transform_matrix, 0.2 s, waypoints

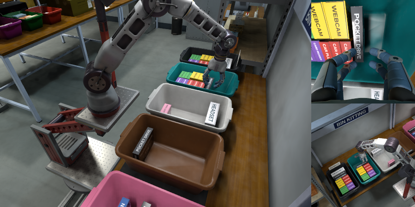R 761 331 138, -8 1 -100, 100 -1 -9, 30, tips 18 -23 146, 18 23 146, -18 23 146, -18 -23 146. Base. Camera 836 -613 731, -31 70 -64, 92 40 0
matrix: 0.007 0.996 -0.085 0.761 1.000 -0.006 0.012 0.331 0.011 -0.085 -0.996 0.138; gripper: 0.030; thumb: 0.018 -0.023 0.146; index: 0.018 0.023 0.146; middle: -0.018 0.023 0.146; ring: -0.018 -0.023 0.146
base: 0.000 0.000 0.000

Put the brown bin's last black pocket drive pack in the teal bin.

matrix: 0.006 1.000 -0.007 0.746 1.000 -0.006 0.024 0.287 0.024 -0.008 -1.000 0.164; gripper: 0.031; thumb: 0.018 -0.024 0.146; index: 0.018 0.024 0.146; ring: -0.018 -0.024 0.146
